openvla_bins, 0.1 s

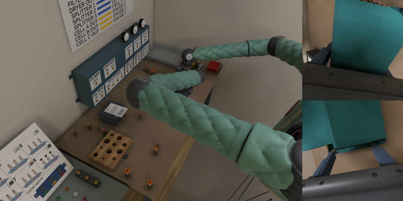R 187 -83 1475, -19 91 37, -89 -32 32, 87. L 135 -40 1390, -53 41 74, 72 68 14, 85. Camera 1034, 1 -73 -69

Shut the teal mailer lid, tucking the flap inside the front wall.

128 128 128 128 128 128 203 137 121 115 124 132 123 174
